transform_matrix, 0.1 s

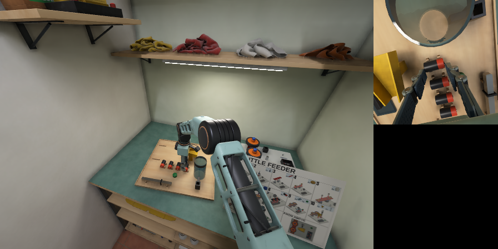R 544 371 60, 0 0 -100, -99 -14 0, 49. Base. Camera 3 165 755, 78 28 -56, 33 -94 0
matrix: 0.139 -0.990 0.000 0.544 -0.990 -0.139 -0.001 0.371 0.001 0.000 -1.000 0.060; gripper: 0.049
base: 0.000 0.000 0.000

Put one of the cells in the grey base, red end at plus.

matrix: 0.140 -0.990 0.000 0.544 -0.990 -0.140 -0.001 0.371 0.001 0.000 -1.000 0.074; gripper: 0.039
